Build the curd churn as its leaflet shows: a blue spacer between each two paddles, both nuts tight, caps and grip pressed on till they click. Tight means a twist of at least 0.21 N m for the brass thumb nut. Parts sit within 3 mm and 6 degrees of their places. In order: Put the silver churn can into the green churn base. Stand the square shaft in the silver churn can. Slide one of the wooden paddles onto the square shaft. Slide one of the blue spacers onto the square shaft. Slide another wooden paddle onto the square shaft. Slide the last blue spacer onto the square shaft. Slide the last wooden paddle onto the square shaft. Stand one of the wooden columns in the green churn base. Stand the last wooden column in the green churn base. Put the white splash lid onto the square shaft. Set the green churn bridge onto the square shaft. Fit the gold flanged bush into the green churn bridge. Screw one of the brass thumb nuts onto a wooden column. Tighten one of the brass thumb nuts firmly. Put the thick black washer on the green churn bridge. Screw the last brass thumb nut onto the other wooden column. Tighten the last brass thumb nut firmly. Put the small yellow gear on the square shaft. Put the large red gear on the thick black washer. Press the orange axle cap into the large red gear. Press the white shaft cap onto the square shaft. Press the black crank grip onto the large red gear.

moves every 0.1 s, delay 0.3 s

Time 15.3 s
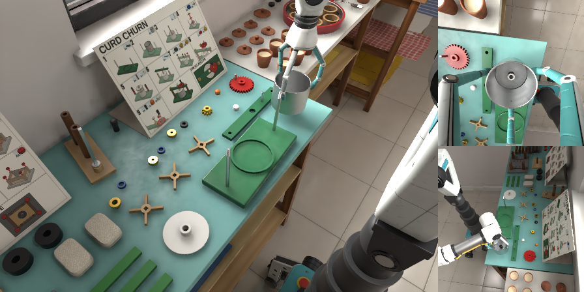C550 R554656445500600500548500412103t500443699i550529700m450529700e640577452

R446469464501496500500i471485497m529484497
R454475453501495500500
R463481444501495500500
R475491436500495500500e455502499
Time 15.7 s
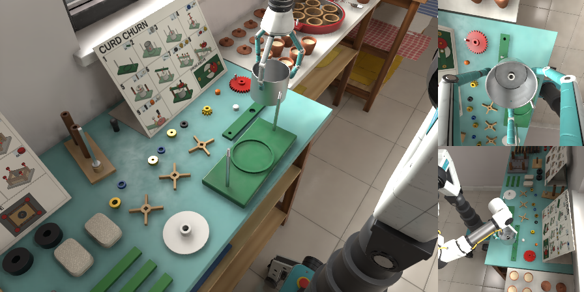C550 R535645440500600499552499414103t500443699i550529700m450529700e619578456

R486502433500495500500e461505497
R497515433500495500500e470510496
R504526436500496500500e475517495
R509536442499497500500e483521495
